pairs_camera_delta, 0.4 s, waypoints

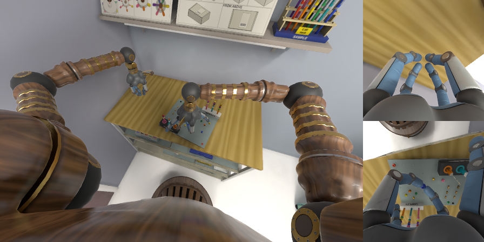R 40 29 751, 0 53 84, -25 -82 52, 10, tips 0 -15 162, 132 0 168, 0 15 162, -132 -1 168. L -303 -219 920, 0 54 84, 87 41 -27, 19, tips 0 20 179, 20 0 179, 0 -19 179, -19 0 179. Base. Camera 1619, 0 -54 -84

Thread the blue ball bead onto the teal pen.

R: position x=-95 y=-57 z=-10 rotation rx=-0.3 ry=-3.0 rz=-4.2 grip=-3 thumb thumb_x=+0 thumb_y=+1 thumb_z=-1 index index_x=+0 index_y=+0 index_z=+0 middle middle_x=+0 middle_y=-3 middle_z=-2 ring ring_x=+0 ring_y=+0 ring_z=+0 | L: position x=+0 y=+0 z=+0 grip=-1 index index_x=+0 index_y=+0 index_z=+0 middle middle_x=+0 middle_y=+0 middle_z=+0 ring ring_x=+0 ring_y=+0 ring_z=+0 | base forward=+0 left=+0 turn_left=+0.0
